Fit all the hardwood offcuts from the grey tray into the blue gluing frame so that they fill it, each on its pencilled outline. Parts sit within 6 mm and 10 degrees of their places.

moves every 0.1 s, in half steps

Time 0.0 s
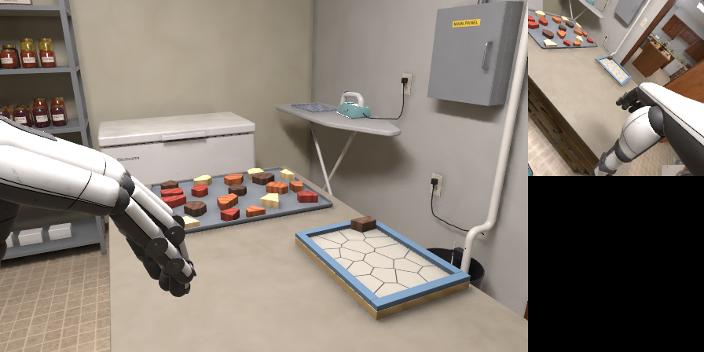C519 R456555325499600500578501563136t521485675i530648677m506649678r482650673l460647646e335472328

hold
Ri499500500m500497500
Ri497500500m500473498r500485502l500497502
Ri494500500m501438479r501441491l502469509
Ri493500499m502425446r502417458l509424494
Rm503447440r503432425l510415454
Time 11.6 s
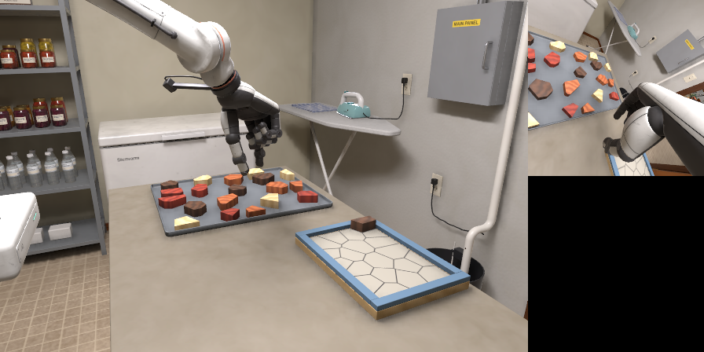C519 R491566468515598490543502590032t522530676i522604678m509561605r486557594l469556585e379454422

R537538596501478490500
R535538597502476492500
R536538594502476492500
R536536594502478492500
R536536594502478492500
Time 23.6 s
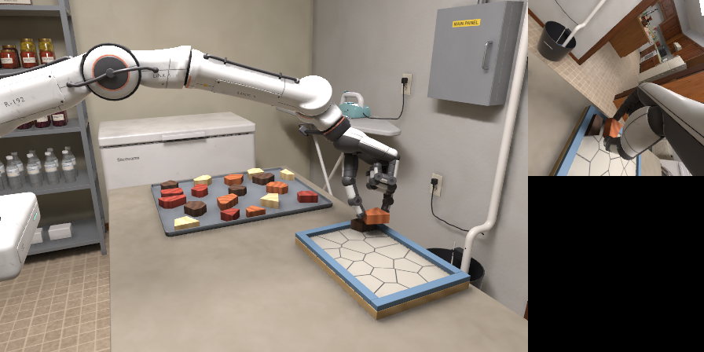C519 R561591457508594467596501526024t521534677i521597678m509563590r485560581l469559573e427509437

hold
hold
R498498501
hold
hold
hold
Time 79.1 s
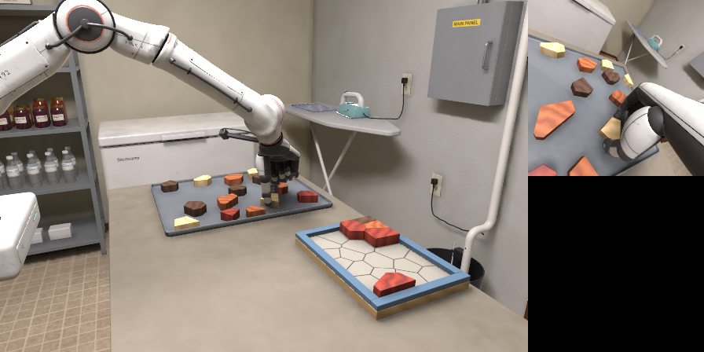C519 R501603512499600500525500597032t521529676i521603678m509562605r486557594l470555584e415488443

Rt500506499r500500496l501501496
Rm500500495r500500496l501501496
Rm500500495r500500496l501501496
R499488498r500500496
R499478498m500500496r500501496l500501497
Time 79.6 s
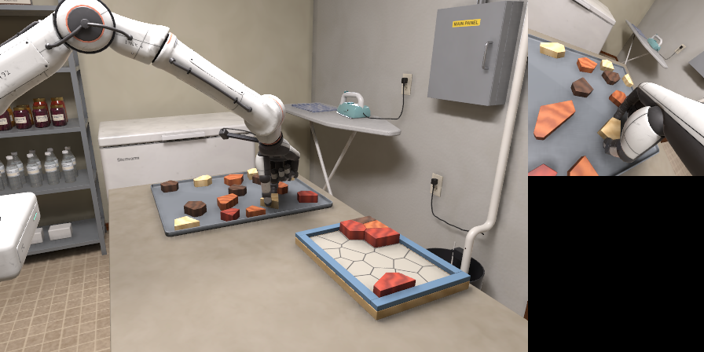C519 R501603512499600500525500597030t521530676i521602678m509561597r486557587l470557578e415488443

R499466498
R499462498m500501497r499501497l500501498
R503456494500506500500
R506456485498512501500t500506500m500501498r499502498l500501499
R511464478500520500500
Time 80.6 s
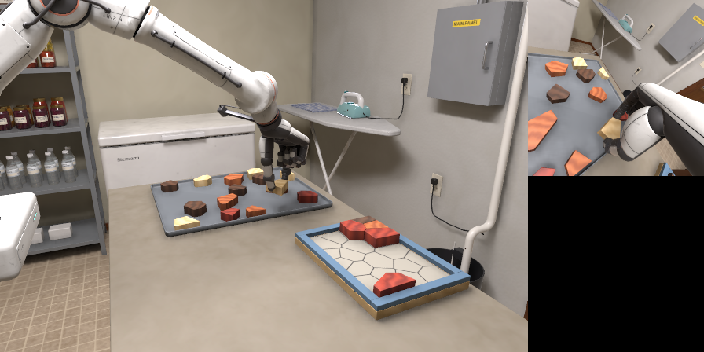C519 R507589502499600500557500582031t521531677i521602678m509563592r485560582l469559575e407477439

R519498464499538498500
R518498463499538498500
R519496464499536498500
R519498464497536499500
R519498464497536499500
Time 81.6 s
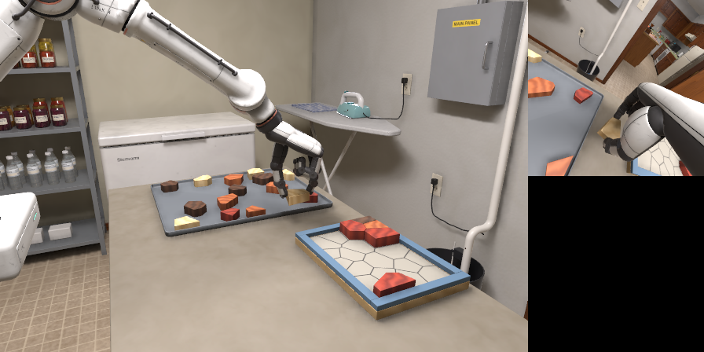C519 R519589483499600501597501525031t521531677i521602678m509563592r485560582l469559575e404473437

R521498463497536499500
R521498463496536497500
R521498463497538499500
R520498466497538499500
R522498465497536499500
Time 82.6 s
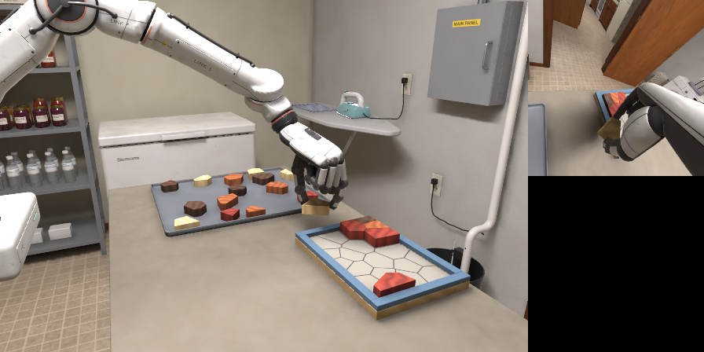C519 R531589464499600501590501457031t521531677i521602678m509563592r485560582l469559575e411481439

R519500464497536499500
R521502463497538499500
R521506463498538501500
R519506464498536501500
R515508469498532501500
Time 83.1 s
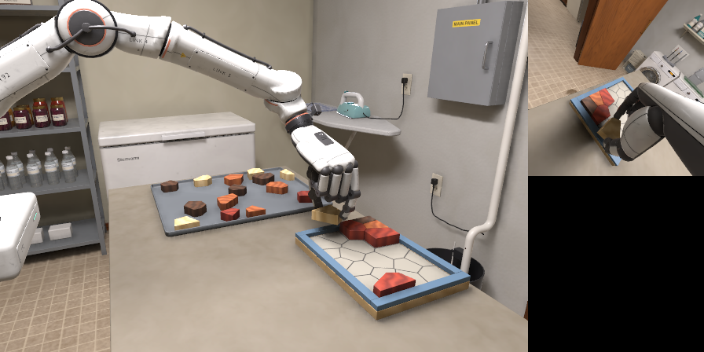C519 R537590454499600501569501428031t521531677i521602678m509563592r485560582l469559575e418491441

R513508474498526501500
R508506482497518499500
R505504488497512499500
R502500495
hold
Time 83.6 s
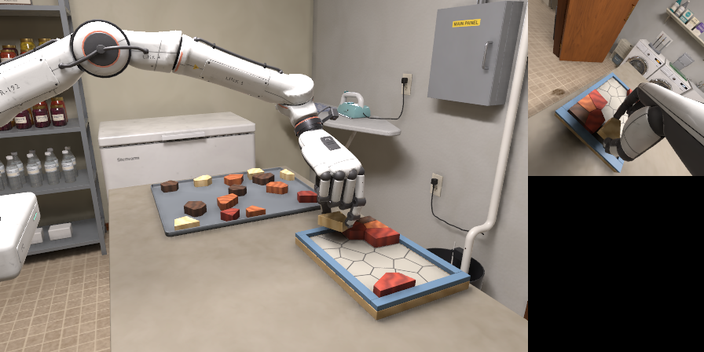C519 R539592450499600500557500418031t521531677i521602678m509563592r485560582l469559575e422499441

hold
hold
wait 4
R499502498
R499506498
R499514498
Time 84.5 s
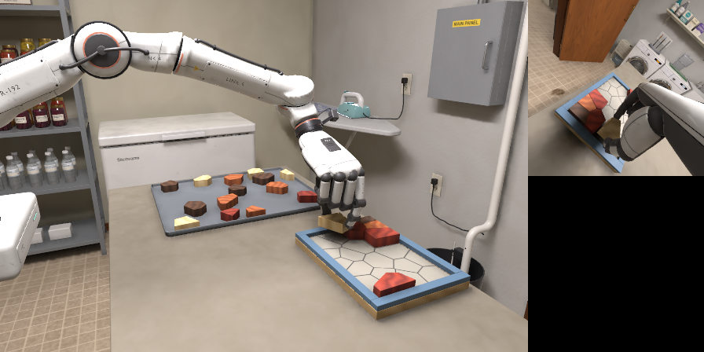C519 R539592450499600499557500418031t521531677i521602678m509563592r485560582l469559575e422500441

R497518499
R497520499
R498518501
R499514503
R500508504
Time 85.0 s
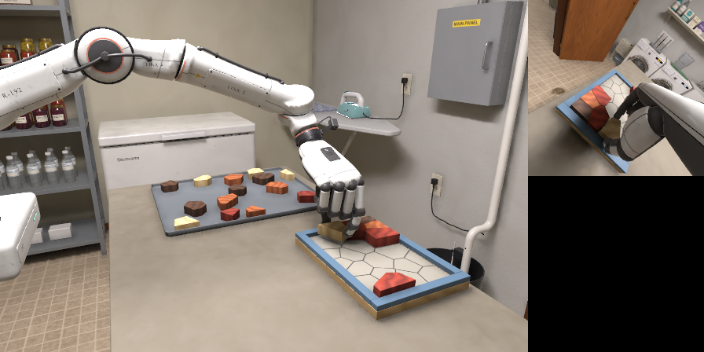C519 R539597450499600499557500418031t521531677i521602678m509563592r485560582l469559575e423502442

R502502504
R501502502
hold
hold
hold
Rt500504499i501496499
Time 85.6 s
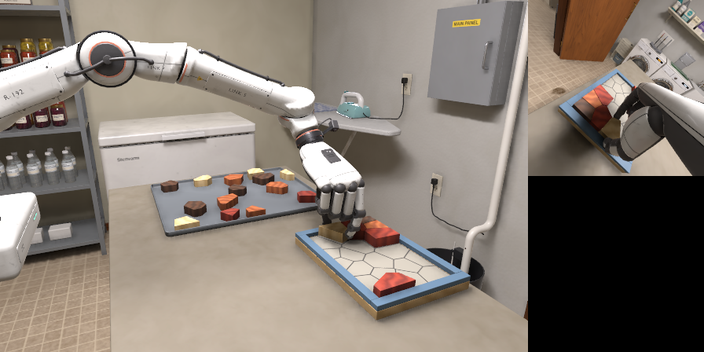C519 R540599451499600499557500418031t521531677i521602678m509563592r485560582l469559575e423504442

Rt500501500i500499500
R497498499t500499500i500501500
Rt500499500i500501500
Rt500498500i500502500
hold
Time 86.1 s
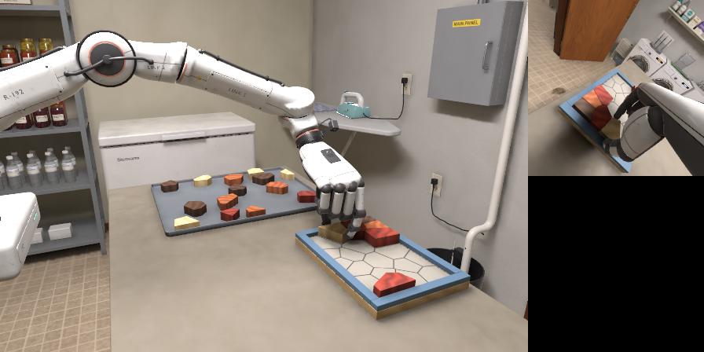C519 R540599451499600499557500418033t521529677i521604678m509563592r485560582l469559575e423503442

Rm500500501r500500501
Rm500499506r500499503l500499502
Rm500500509l501496505
Rm500500509r501496506l501497505
Rm500500507r501497505l501498504
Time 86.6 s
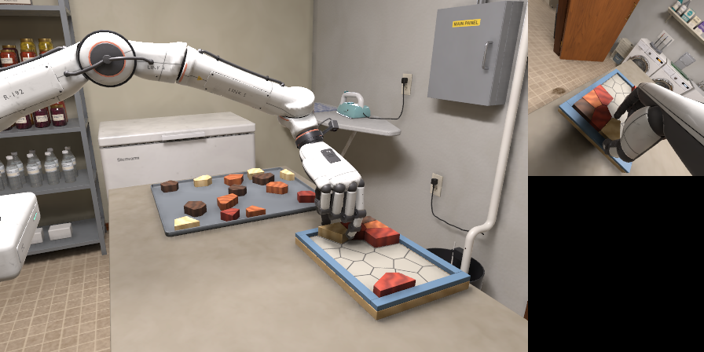C519 R540599451499600499557500418034t521528677i521605678m509562602r486556588l469555580e423503442

Rm500500503r500498504
R497490499m500500502r500500503l501500503
R497484499
R499476498r500501502
R498476501500498500500t500497500i500502500m500500501r499501502l500501502
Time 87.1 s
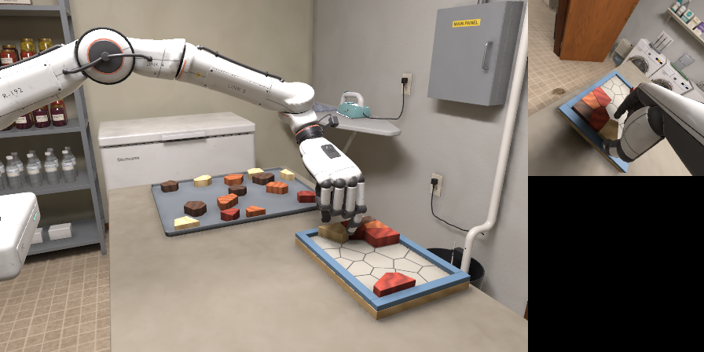C519 R540595451500600499558500418034t521528677i521605678m509562605r486556592l470555583e423502442

R492476514500494500500t500492500i500508500
R483480532500490500500t500491500i500509500
R477484554500484500500i500506500
R471488571502478499500
R466492583500476500500
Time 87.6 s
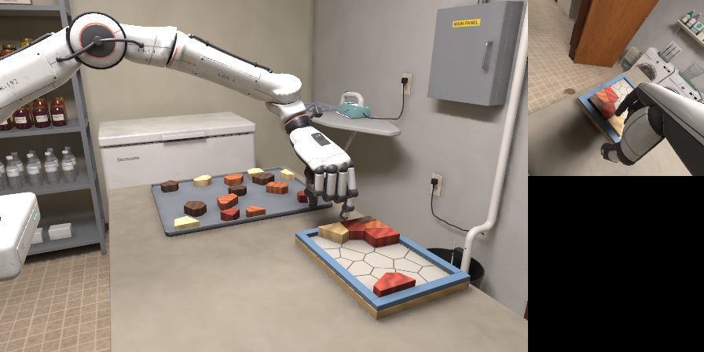C519 R536592462500600500567500426048t521519677i521614678m509562605r486557593l470556585e418495445

R462494592500472500500
R461496595500472500500
R460498593502472499500
R461498595502470499500
R460498593501470502500
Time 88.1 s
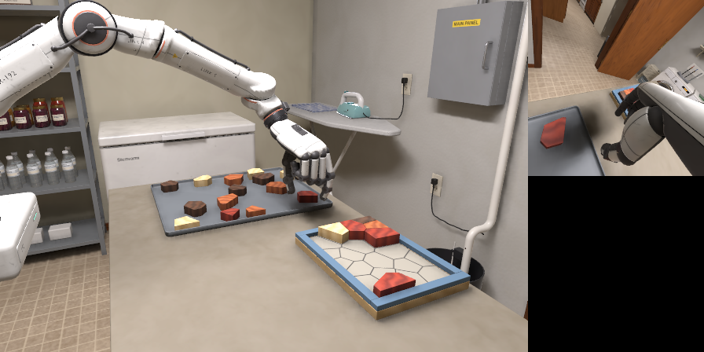C519 R524591491500600499586499449048t521519677i521614678m509562605r486557593l470556585e411490453

R460496593501472502500
R463496594503472501500
R461500595503470501500
R462506592503470501500
R462512592503470501500
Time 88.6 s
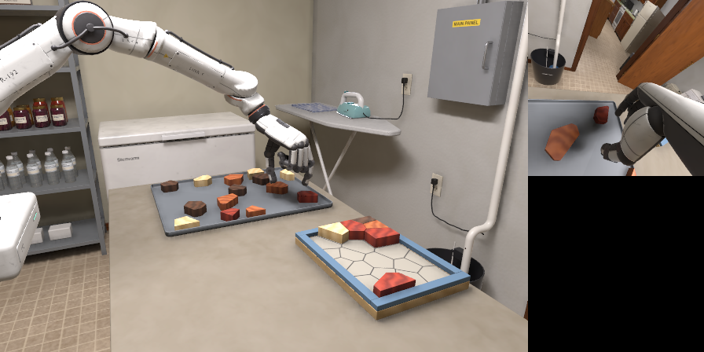C519 R514592517500600499597500475048t521519677i521614678m509562605r486557593l470556585e405489461

R462514589503472501500
R467514577502476499500
R472514566502480499500
R481514545503486501500
R489510529503490501500
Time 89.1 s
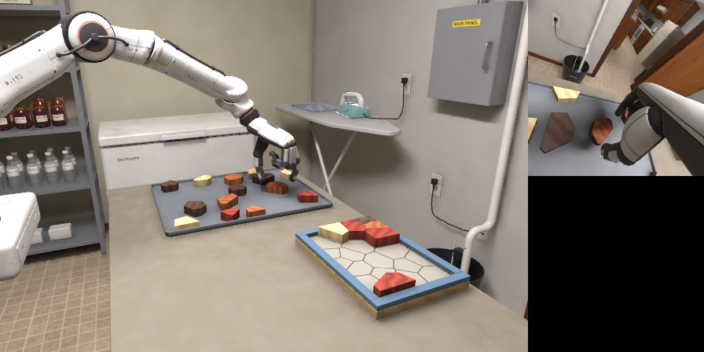C519 R507597535499600499600500493048t521519677i521614678m509562605r486557593l470556585e403493467

R495502512
hold
hold
hold
hold
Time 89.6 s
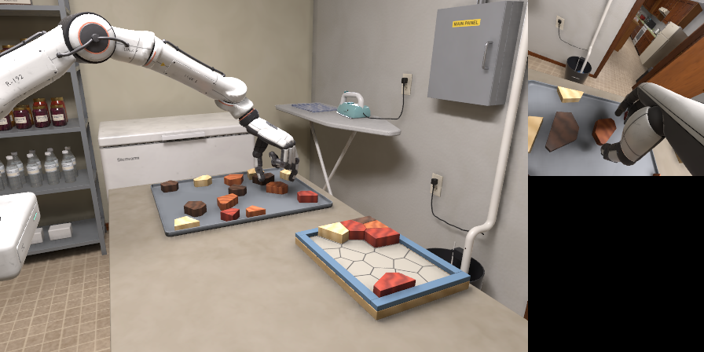C519 R507597536499600499600501495048t521519677i521614678m509562605r486557593l470556585e403493468

R499502498
R499508498
R498516496
R498520496
R499520498
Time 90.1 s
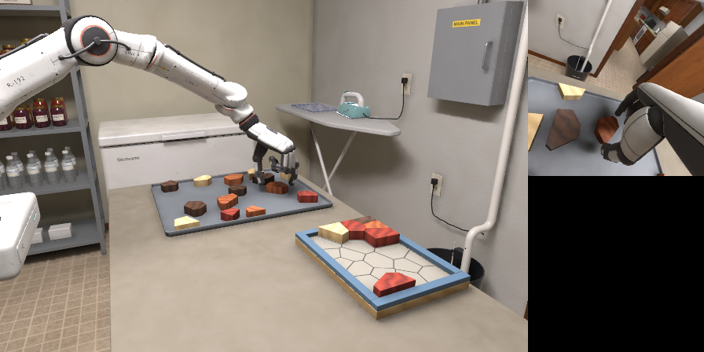C519 R506601536499600499600501495048t521519677i521614678m509562605r486557593l470556585e403495468

R499516498t500506500i500497500
R499510498t500508500i500495500
R498504496i500495500
Rt500501500i500499500
Rt501504499i501495499m500500499r500500499l500500499
Rt501508499i501491499m500499495r500500496l501500496
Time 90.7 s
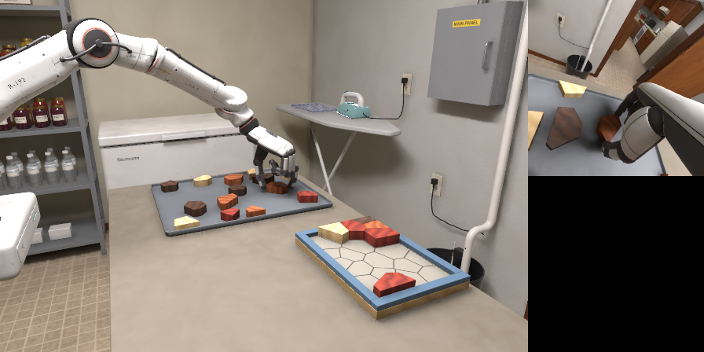C519 R506603536499600499600501495042t521523677i521611678m509562605r486557593l470556584e404496469

Rt500510499i501490499l501501496
R499498498t500510499m500500495r500500496l501501496
Rt500510499m500500495r500501496l501501496
R499496498r500501496
R499488498t501510499m500500496r500501496l500501497
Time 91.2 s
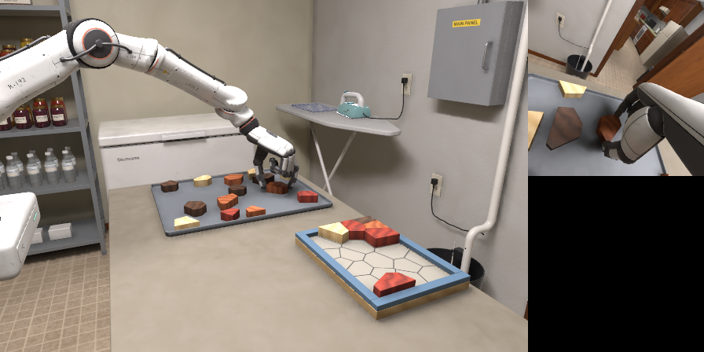C519 R506603536499600499600501495040t521524677i521610678m509561597r486557586l470557578e404496469

R499478498m500500496r500501496l500501497
R498468496
R501462493m500501496r500501496l500501497
R507456480
R514456463500502500500
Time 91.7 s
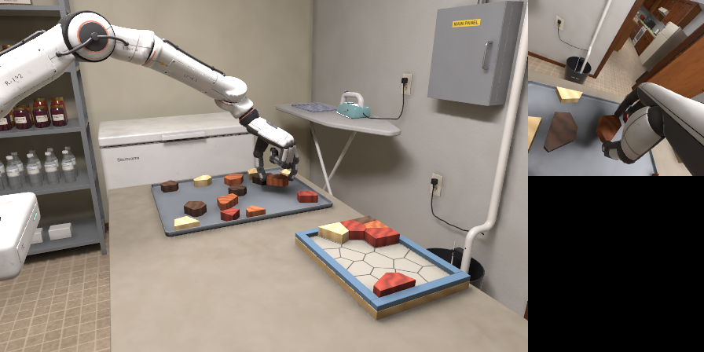C519 R507595535500600499600500495041t521524677i521610678m509562591r486559581l469559573e403492467

R523464442500504500500m500502498r499502499l500501499
R530474426501504502500
R536482412501504502500
R539488401500506500500
R541494400500508500500
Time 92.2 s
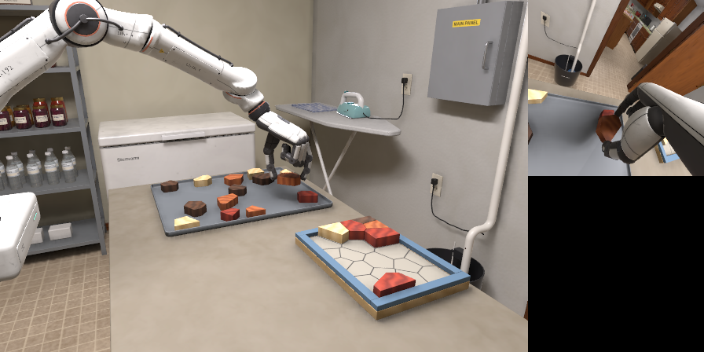C519 R516589514499600500600501490042t521524677i521610678m509564589r485560580l468560573e405485457

R541496400500506500500
R541498400500506500500
R541498400500506500500
R541496400499508498500
R541496400499508498500
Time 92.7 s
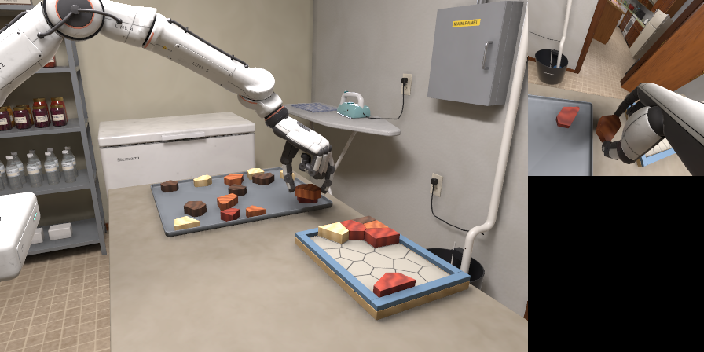C519 R527589488499600500599501485042t521524677i521610678m509564589r485560580l468560573e409482446

R541498397499506498500
R542498399500506500500
R540500403500506500500
R539500401499506498500
R541502397499506498500
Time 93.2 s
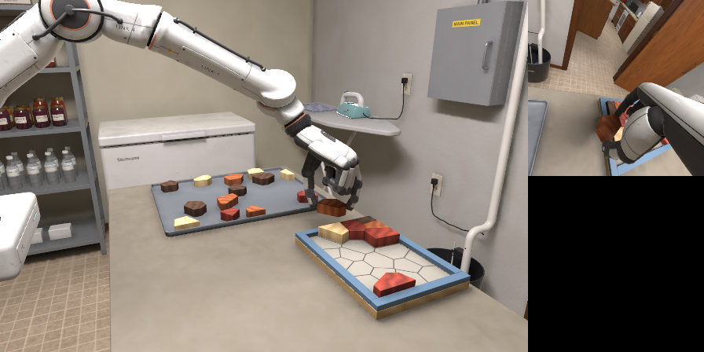C519 R539589461499600500598501479042t521524677i521610678m509564589r485560580l468560573e414484435

R542504402499506498500
R535506414499506498500
R528506430499506498500
R519504451
R512502468499502498500
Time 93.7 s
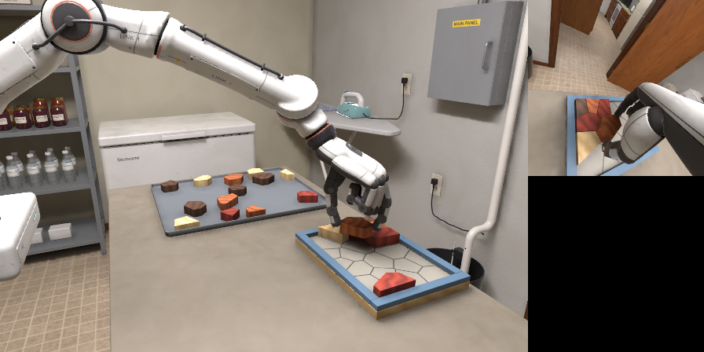C519 R548591440499600500597501475042t521524677i521610678m509564589r485560580l468560573e420489427

R505500484
hold
hold
hold
hold
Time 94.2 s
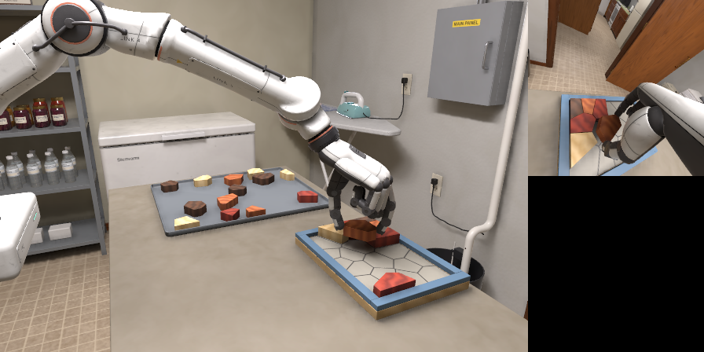C519 R549592437499600500597501474042t521524677i521610678m509564589r485560580l468560573e420489426

hold
hold
R496498502
hold
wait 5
R497500499
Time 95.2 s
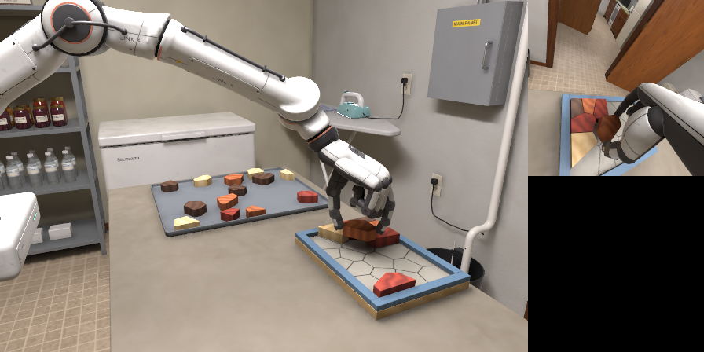C519 R549592438499600500597501474042t521524677i521610678m509564589r485560580l468560573e420489426

R499506498502502499500
R499514498
R497520499
R497522499
R497520499
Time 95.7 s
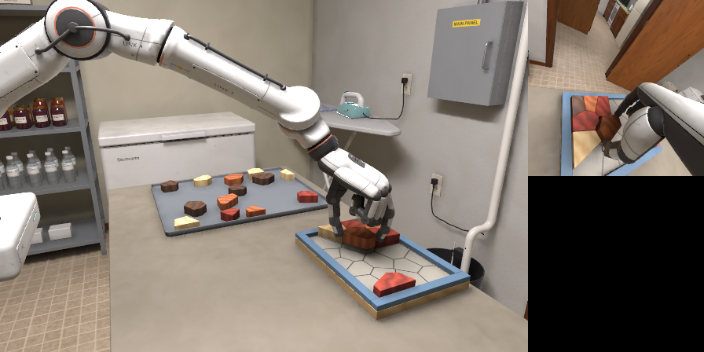C519 R549597438500600501596501473042t521524677i521610678m509564589r485560580l468560573e421491426

R498514501
R499508503
R500502504
R498502505
hold
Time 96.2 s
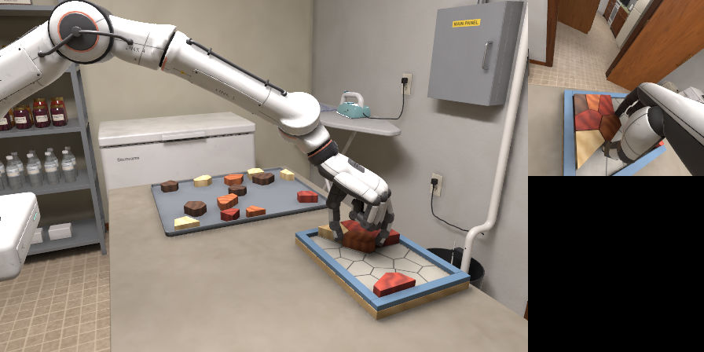C519 R549599439500600501596501473042t521524677i521610678m509564589r485560580l468560573e422492427

R498500501
hold
hold
Rt501507499i501493499r500501499
Rt500502500i500498500r500501500
Rt500499500i500501500r500499500
Rt500499500i500501500r500499500
Rt500498500i500502500
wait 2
Rt500498500m500499504r500499502l500499502
Ri500499500m500499508r500498508l501497507
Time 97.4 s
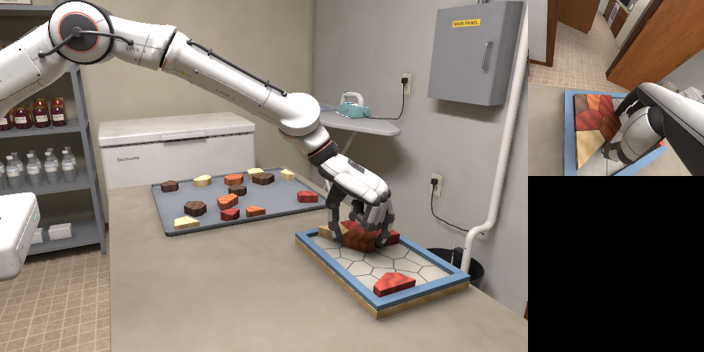C519 R549600439500600501596501473046t521521677i521613678m509564590r486559580l468560573e422493427

Rm500499508l501498505
Rm500500509l501498507
Rm500499507r500500503l501499505
R498490501m500499506r500500503l501498504
R498482501r500500503l501500502
